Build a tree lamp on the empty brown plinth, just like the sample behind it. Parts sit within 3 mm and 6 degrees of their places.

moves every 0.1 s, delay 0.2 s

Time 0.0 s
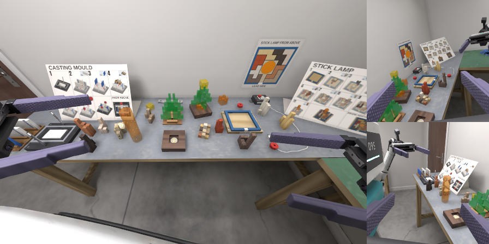C546 R545557275407520531534512593128e607593198 L451545295590514541541505409128e394601230

hold
B502500505
B506500517
B512500532
B518501547
R499500501 L499500501 B522501558
R499500501 B525501565
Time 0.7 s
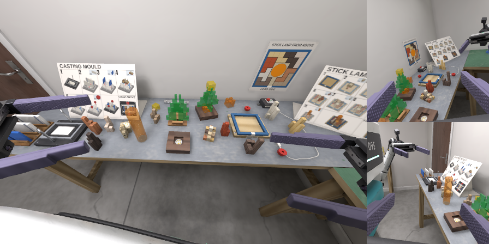C546 R545557275407520531534512593128e607593195 L451545295590514541541505409128e394601232

B526502567
B525502566
B522501561
L500500499 B519501551
B514501538
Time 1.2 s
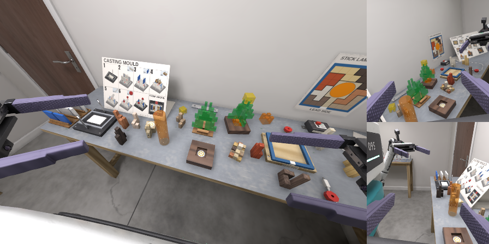C546 R545557275407520531534512593128e608593198 L450545295590514541541505409128e394601230

B508500523
hold
L501500499
R501500499 L501500500
hold
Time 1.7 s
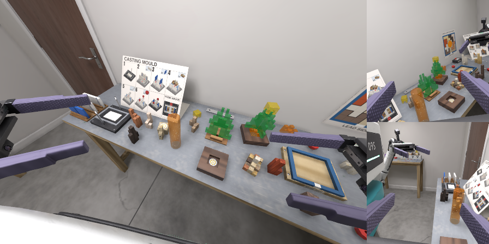C546 R545557275407520531534512593128e607593199 L450545295590514541540505409128e394601231

hold
hold
R506504506499503499460
R514509513498506498460
R524515521497509497460
R531520527495513495460
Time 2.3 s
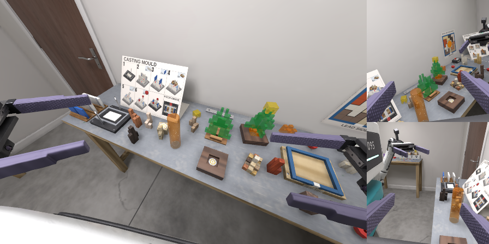C546 R547558277408522534537512592128e608593198 L451545295590514541540505409128e394601230

R535523531495515494465
R537524533495516494500
R538524533495516494500
R539524532494516494500
R539524532494516494500
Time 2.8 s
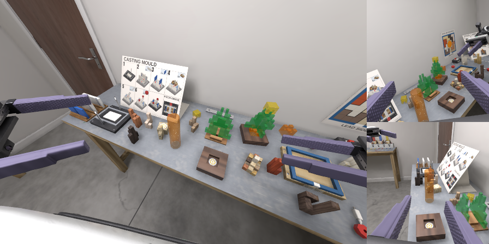C546 R565570293422533553560516578066e610590196 L451545295590514541540505409128e394601230

R538524532495516494500
R538524532495516494500
R539524531495516494500
R539523531495516494500
R539523531495516494500
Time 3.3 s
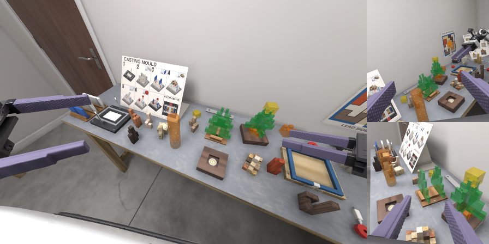C546 R587584310444547568582516556066e615586198 L451545295590514541541505409128e394601230

R539523531495516494500
R539523530495516494500
R540523530495516494500e504497520
R540523530495516495500e502500524
R538523529495516495500e500501526
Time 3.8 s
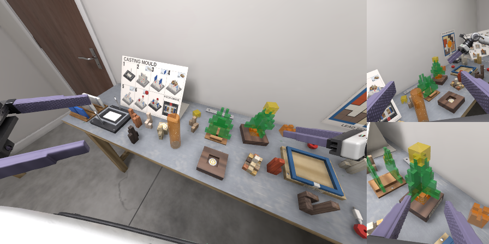C546 R607595325469558575595511531066e619582204 L451545295590514541541505409128e394601230

R537522528495516494500e498501528
R532519524495514495500e496502526
R526515519496511496500
R518511514498508497500
R511507509499505498500
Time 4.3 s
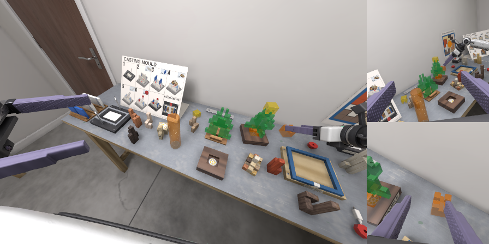C546 R630609340498568573600503500066e618582221 L451545295590514541541505409128e394601230

hold
R501500501
hold
hold
R501507504
R503515509
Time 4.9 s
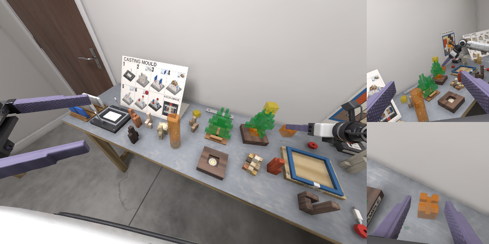C546 R634611344504569572600500494066e618583224 L451545295590514541540505409128e394601230

R503521513
R502523513
R501519510
R501512507
R500506503
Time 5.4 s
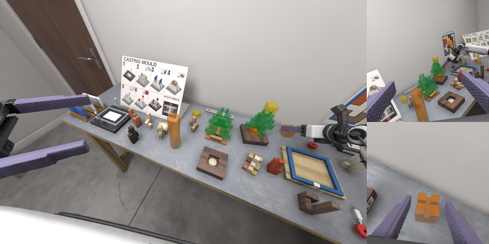C546 R635621349504570572600500494066e614585229 L451545295590514541541505409128e394601230

R500502501
R500500500500499500500
hold
hold
R501500500500500500460
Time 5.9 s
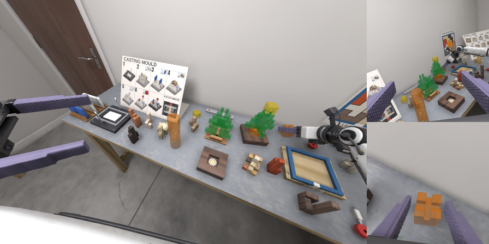C546 R635623350504569572600500495066e614585230 L451545295590514541540505409128e394601230

R501500500500500500460
R500500500500500500460
hold
R500500500500500500460
R500500500500500500490
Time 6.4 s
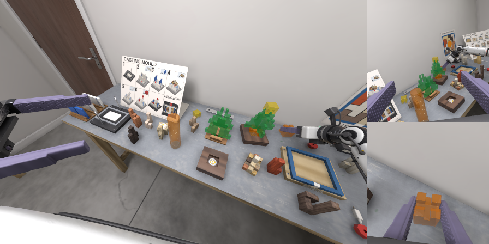C546 R635623350503570572600500495044e614585230 L451545295590514541540505409128e394601230

R500498500500500500490
R500490500500501500490
R500480500
R500467500
R500455500
R500450500e508485509
